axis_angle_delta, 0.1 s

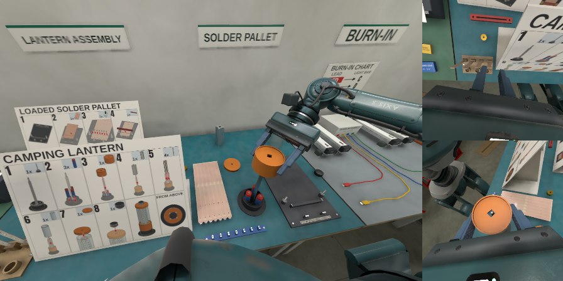R 329 -203 1001, -35 67 -66, 89 46 0, 70. L 332 461 997, 17 -3 -99, -17 -98 0, 27. Base. Camera 113 -15 1277, 75 -14 -64, -18 -98 0

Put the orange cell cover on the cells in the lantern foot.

right position: 0.0 0.0 -0.7; rotation: -0.73 -0.68 -0.08 0.1; gripper: 6.6
left position: 0.0 0.0 0.0
base: 0.0 0.0 0.0
